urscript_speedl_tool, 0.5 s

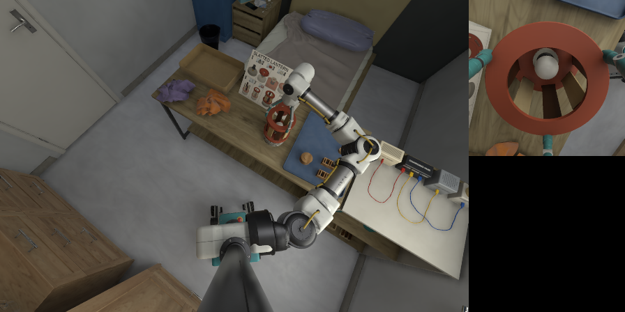R 260 831 546, -4 100 -4, -70 -5 -71, 157, tips 0 -85 201, 73 43 202, -73 44 202. Base. Camera 1833, 0 93 36, 100 0 0

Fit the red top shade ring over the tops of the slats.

speedl(in_tool([0.010, 0.004, 0.003, 0.11, 0.06, 0.01]), a=5)
rq_move(48)
set_thumb([0.000, 0.000, 0.000])
set_index([0.000, 0.000, 0.000])
set_middle([0.000, 0.000, 0.000])
set_base([0.000, 0.000, 0.000])
